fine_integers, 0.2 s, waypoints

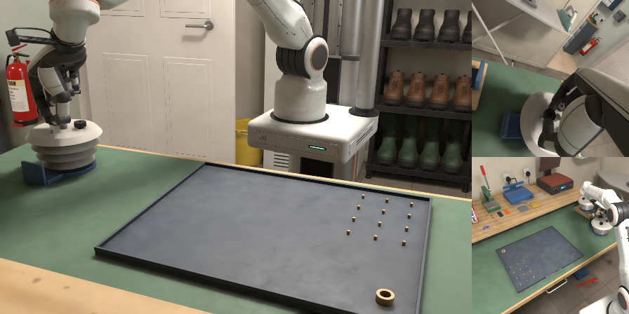R 666 -319 941, 0 0 -100, -35 -94 0, 9, tips 25 44 155, 26 85 157, 9 63 89, -14 60 80, -31 60 72. Base. Camera 1359 528 1263, -81 -46 -36, -50 87 0
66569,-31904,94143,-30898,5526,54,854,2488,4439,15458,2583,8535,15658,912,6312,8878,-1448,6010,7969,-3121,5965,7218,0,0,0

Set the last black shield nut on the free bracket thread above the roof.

66632,-31920,93751,-30886,5524,262,0,2521,4837,15337,2657,8060,15450,910,6315,8869,-1481,6047,7948,-3022,5887,7283,0,2,0
